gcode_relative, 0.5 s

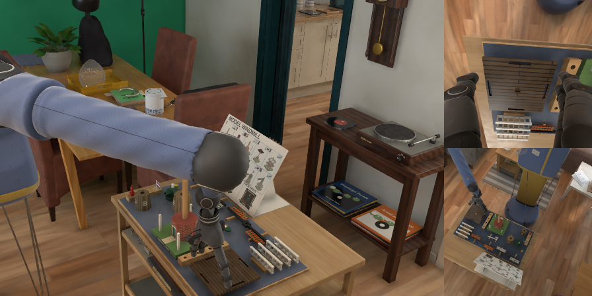R 584 -416 92, 9 -1 -100, 7 100 0, 152, tips 0 -92 177, 15 91 178, -15 91 178. Base. Camera -174 -1420 1126, 55 71 -44, 80 -60 4

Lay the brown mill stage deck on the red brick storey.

G91 G1 X1.4 Y1.4 Z0.1
M100 (thumb) 0.0 -1.7 -1.3
M100 (index) 0.0 1.4 -1.1
M100 (middle) 0.0 2.1 -1.1
